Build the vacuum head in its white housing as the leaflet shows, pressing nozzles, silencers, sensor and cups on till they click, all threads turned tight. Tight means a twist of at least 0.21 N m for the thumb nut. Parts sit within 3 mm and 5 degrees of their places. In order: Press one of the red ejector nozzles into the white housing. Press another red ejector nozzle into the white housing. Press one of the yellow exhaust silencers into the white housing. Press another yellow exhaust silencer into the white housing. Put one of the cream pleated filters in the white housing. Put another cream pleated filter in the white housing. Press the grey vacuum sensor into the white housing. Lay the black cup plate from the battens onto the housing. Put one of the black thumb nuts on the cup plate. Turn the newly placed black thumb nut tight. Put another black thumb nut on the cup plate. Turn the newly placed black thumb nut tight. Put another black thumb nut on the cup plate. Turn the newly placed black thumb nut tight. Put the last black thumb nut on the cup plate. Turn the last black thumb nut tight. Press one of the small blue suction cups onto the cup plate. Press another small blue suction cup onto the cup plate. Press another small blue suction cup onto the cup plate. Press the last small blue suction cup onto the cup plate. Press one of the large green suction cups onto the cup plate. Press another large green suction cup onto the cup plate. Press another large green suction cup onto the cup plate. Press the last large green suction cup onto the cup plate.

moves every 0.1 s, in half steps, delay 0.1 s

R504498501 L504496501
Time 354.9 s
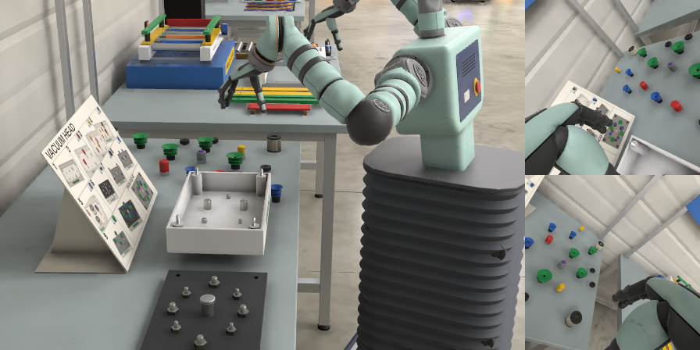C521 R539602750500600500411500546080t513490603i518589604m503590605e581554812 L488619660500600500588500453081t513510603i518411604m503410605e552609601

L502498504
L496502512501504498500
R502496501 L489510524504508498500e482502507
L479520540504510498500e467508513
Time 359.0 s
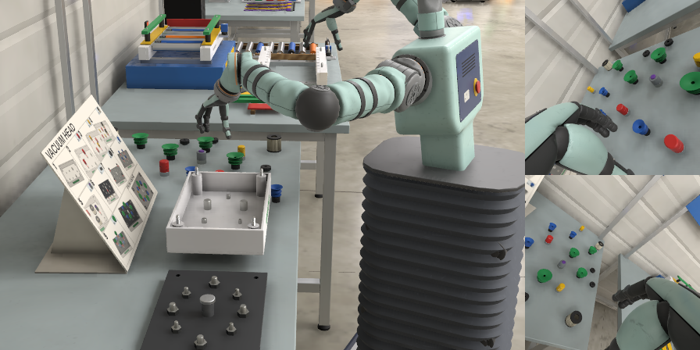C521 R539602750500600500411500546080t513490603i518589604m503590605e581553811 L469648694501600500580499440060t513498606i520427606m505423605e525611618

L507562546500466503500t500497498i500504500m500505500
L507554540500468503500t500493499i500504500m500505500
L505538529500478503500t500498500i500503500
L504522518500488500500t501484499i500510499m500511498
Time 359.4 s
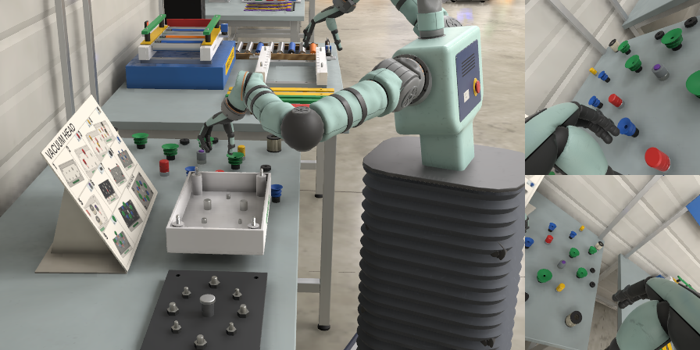C521 R539602750500600500411500546080t513490603i518589604m503590605e581553811 L470662703500600500592500462047t513492605i520433606m505432605e519623625

L504510508500494500500t500497500i500501500m500501500
L503500502t500488498i500505499m500504499
Lt499503500i500496500m500496501
hold
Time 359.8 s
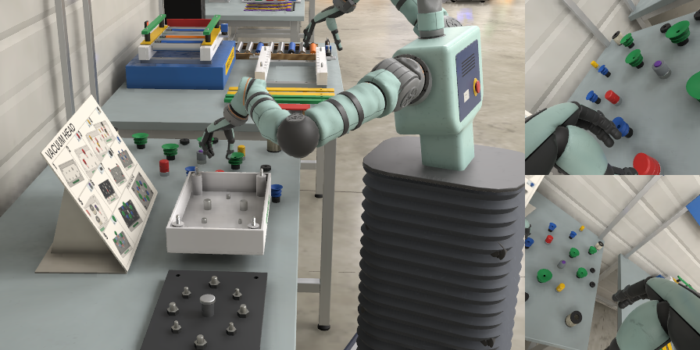C521 R539602750500600500411500546080t513490603i518589604m503590605e581553811 L470664704500600500594500465032t513483604i520438605m505437605e519625626

hold
hold
L504498501
L504508501
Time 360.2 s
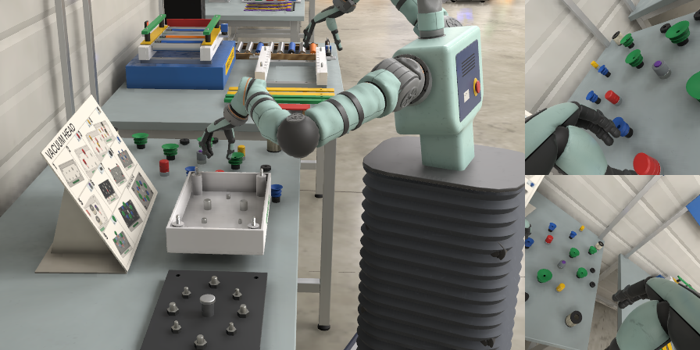C521 R539602750500600500411500546080t513490603i518589604m503590605e581553811 L470665704500600500594500465040t512487604i520434605m505434605e519625626

L503522500t500496500i500503500m500503500
L503540500t500494500i500508500m500509500
L504554498i500510500m500505500
L503548500t500495500i500504500m500505500
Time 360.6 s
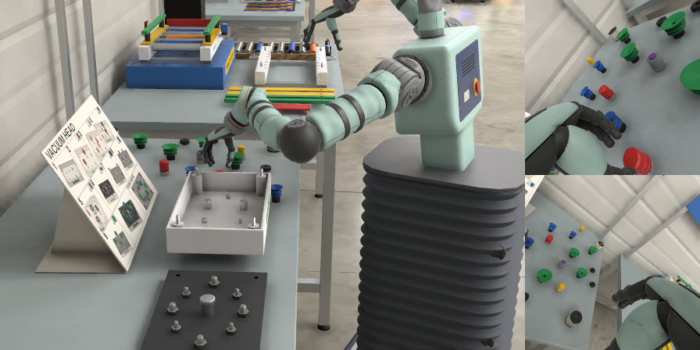C521 R539602750500600500411500546080t513490603i518589604m503590605e581553811 L470673704500600500594500465029t512482604i520441605m505440605e520630626

L503530500t500496500i500504500m500504500
L504512501t500496500i500499500m500504500
Lt500499500i500501500m500501500
Lt501489497i500506499m500505498
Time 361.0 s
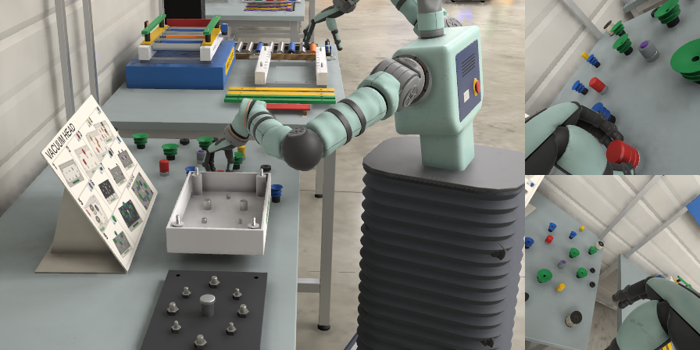C521 R539602750500600500411500546080t513490603i518589604m503590605e581553811 L470678704500600500594500465023t512479605i520443605m505444606e521633627

Lt503476492i499513497m499512495
Lt502476491i499512496
Lt502479493m500512496
Lt501482494i498510497m500510496
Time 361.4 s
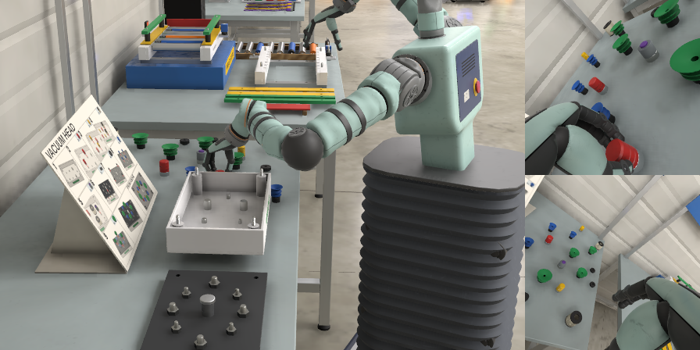C521 R539602750500600500411500546080t513490603i518589604m503590605e581553811 L470678704500600500594500465018t513476604i521445605m505445605e521633627

Lt501485496i498508498m500509497
L502496501t501488497i498506499m500506498
Lt501490498i499505499
L502496501t501492498i499504499m500504499
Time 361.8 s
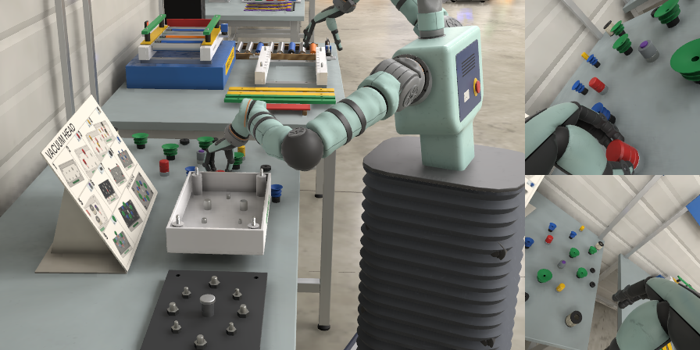C521 R539602750500600500411500546080t513490603i518589604m503590605e581553811 L470678704500600500594500465019t513477604i520445605m505445605e521633627

Lt500494498i500503499m500503499
Lt500496499i500502499m500502499
Lt500497499
L504492505t500494499m500503499
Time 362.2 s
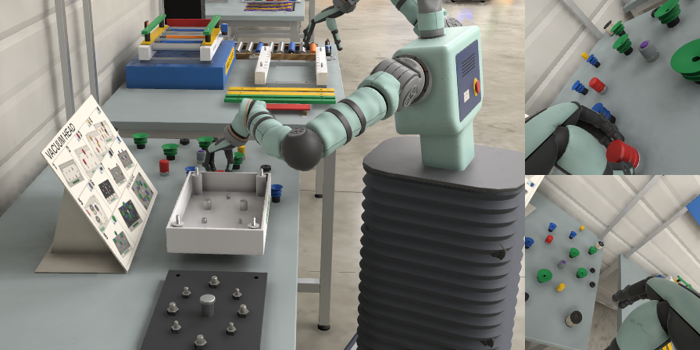C521 R539602750500600500411500546080t513490603i518589604m503590605e581553811 L470678704500600500594500465021t513478604i520445605m505445605e521633627

L504486511t501490498i499504499m500505499
L506472522t501485497i499506499m500507498
L508454536t501485496i499507498
L511440549t501488496
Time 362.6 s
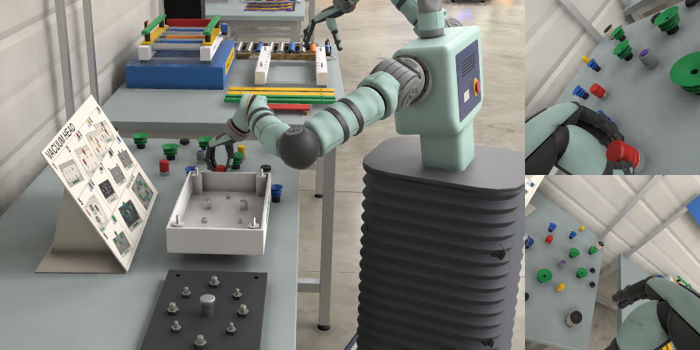C521 R539602750500600500411500546080t513490603i518589604m503590605e581553811 L471673709500600500594500465019t513477604i520445605m506445606e518632630

L513430558t500491498i499505499m500505498
L514424564t500494498i499503499m500504498
L512422563t500494499m500503499
L512428560t500495499
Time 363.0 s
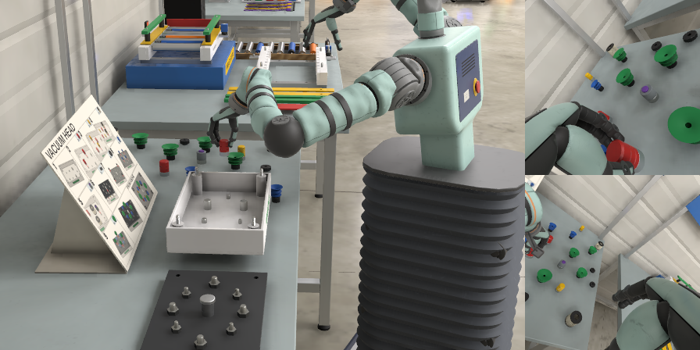C521 R539602750500600500411500546080t513490603i518589604m503590605e581553811 L473657722500600500594500465020t513478604i520445605m506445605e509628642

L513436553t501492498
L511450541t501490497i499504499m499504498
L508466526m499505498
L505478514t501489497i499505499m500506498
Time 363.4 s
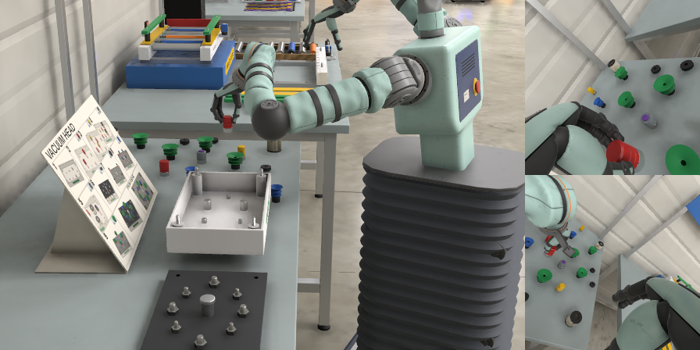C521 R539602751500600500411500546080t513490603i518589604m503590605e581553811 L475647731500600500594500465020t513477604i520445605m505445605e504623651

Lt501485496i499507498m500507497
Lt501483495i499509498m500509497
hold
Lt501485496i499508498m500508497
